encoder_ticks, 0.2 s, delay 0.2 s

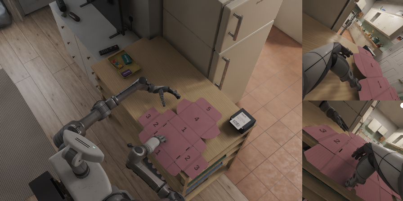R joints 42 20 -81 116 -14 -98 87, 519 51 840, 34 2 -94, 94 8 34, 87, tips 10 0 134, 25 103 136, 6 103 136, -11 103 131. L joints 41 31 -9 58 101 -58 13, 788 217 891, -9 -96 -25, -99 7 9, 104, tips 9 10 133, 25 -112 135, 6 -113 135, -11 -113 131. Torso joints 711. Base. Camera 29 -564 2549, 33 44 -84, 78 -63 -2
2522,2274,1125,3372,1884,938,3041,87,10,0,134,25,103,136,6,103,136,-11,103,131,2517,2400,1945,2706,3203,1384,2201,104,9,10,133,25,-112,135,6,-113,135,-11,-113,131,711,0,0,2048

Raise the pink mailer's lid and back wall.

2503,2282,1041,3325,1687,963,3112,49,11,25,134,24,87,136,6,94,135,-11,102,131,2529,2386,1946,2683,3209,1374,2190,104,9,10,133,25,-112,135,6,-113,135,-11,-113,131,712,0,0,2048
